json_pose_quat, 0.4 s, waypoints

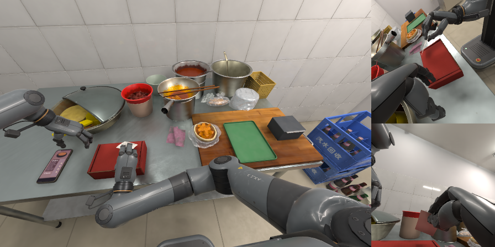R 476 188 149, 92 18 -35, 39 -39 83, 0, tips 17 41 122, 24 53 124, 6 54 124, -14 43 56. L 531 399 146, -3 25 -97, -13 96 25, 66, tips 17 -5 124, 27 -88 125, 6 -88 125, -13 -40 67. Base. Head -8 46. Camera 130 -11 627, 69 -10 -72, -14 -99 0
{"right": {"position": [0.476, 0.188, 0.149], "rotation": [0.248, 0.657, 0.492, 0.515], "gripper": 0.000, "thumb": [0.017, 0.041, 0.122], "index": [0.024, 0.053, 0.124], "middle": [0.006, 0.054, 0.124], "ring": [-0.014, 0.043, 0.056]}, "left": {"position": [0.531, 0.399, 0.146], "rotation": [0.007, 0.068, -0.990, -0.126], "gripper": 0.066, "thumb": [0.017, -0.005, 0.124], "index": [0.027, -0.088, 0.125], "middle": [0.006, -0.088, 0.125], "ring": [-0.013, -0.040, 0.067]}, "base": [0.000, 0.000, 0.000], "head": [-0.138, 0.803]}

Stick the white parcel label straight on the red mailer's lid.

{"right": {"position": [0.477, 0.231, 0.136], "rotation": [0.245, 0.654, 0.495, 0.517], "thumb": [0.019, 0.052, 0.119], "index": [0.023, 0.046, 0.121], "middle": [0.006, 0.051, 0.122], "ring": [-0.013, 0.043, 0.056]}, "left": {"position": [0.531, 0.398, 0.146], "thumb": [0.016, -0.006, 0.124], "middle": [0.006, -0.087, 0.124]}}
